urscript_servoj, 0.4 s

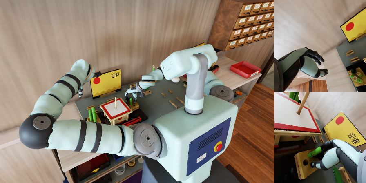R joints 106 46 -90 112 -139 65 -126, 503 16 873, -2 1 -100, 84 54 -1, 31, tips 12 20 105, 20 62 105, 5 64 104. L joints 145 98 -114 121 -125 90 -136, 498 331 1054, 0 0 -100, -94 -34 0, 22, tips 13 -22 105, 20 -57 105, 5 -57 105. Torso joints 163. Base. Camera -179 444 1584, 65 -45 -62, -53 -84 5
servoj([1.8513, 0.7958, -1.5756, 1.9592, -2.4320, 1.1288, -2.2074]) # right
rq_move(158) # right
set_thumb([0.012, 0.020, 0.105]) # right
set_index([0.020, 0.062, 0.105]) # right
set_middle([0.005, 0.064, 0.104]) # right
servoj([2.5259, 1.7127, -1.9914, 2.1184, -2.1800, 1.5683, -2.3770]) # left
rq_move(185) # left
set_thumb([0.013, -0.022, 0.105]) # left
set_index([0.020, -0.057, 0.105]) # left
set_middle([0.005, -0.057, 0.105]) # left
set_torso([0.163])
set_base([0.000, 0.000, 0.0000])

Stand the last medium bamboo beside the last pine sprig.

servoj([1.8815, 0.8100, -1.5622, 1.9652, -2.3904, 1.1403, -2.2292]) # right
rq_move(162) # right
set_thumb([0.012, 0.019, 0.105]) # right
set_index([0.020, 0.061, 0.105]) # right
set_middle([0.006, 0.060, 0.105]) # right
rq_move(186) # left
